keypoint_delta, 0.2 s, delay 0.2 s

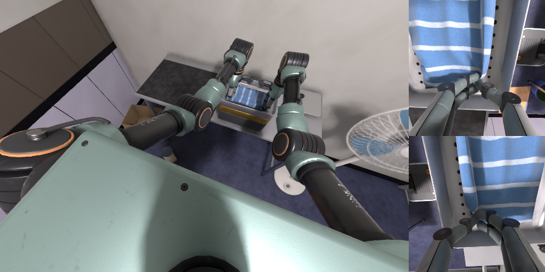R 317 551 454, 0 100 1, 37 -1 93, 0, tips 0 -6 146, 12 6 146, -12 7 146. L 139 550 523, 0 100 0, -37 0 -93, 0, tips 0 5 145, 12 -4 147, -12 -3 147. Base. Camera 1518, 0 89 45, 100 0 0

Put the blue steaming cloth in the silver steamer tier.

R497500497498499497498500497t500529482i500479489m500479488 L498500499t500474483i500524487m500522488 B500500500
